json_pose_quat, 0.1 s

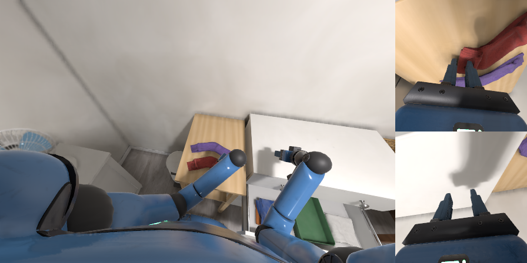R 507 -343 456, 59 0 -81, 1 100 0, 44. L 443 -59 331, 23 18 -96, 45 85 27, 23. Base. Head 11 52. Camera 104 15 1054, 61 12 -78, 20 -98 0
{"right": {"position": [0.507, -0.343, 0.456], "rotation": [0.308, 0.004, 0.951, -0.001], "gripper": 0.044}, "left": {"position": [0.443, -0.059, 0.331], "rotation": [0.088, 0.247, 0.958, 0.117], "gripper": 0.023}, "base": [0.000, 0.000, 0.000], "head": [0.200, 0.900]}

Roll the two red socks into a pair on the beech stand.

{"right": {"position": [0.507, -0.342, 0.456]}, "left": {"position": [0.444, -0.058, 0.335], "rotation": [0.078, 0.250, 0.962, 0.079], "gripper": 0.032}}
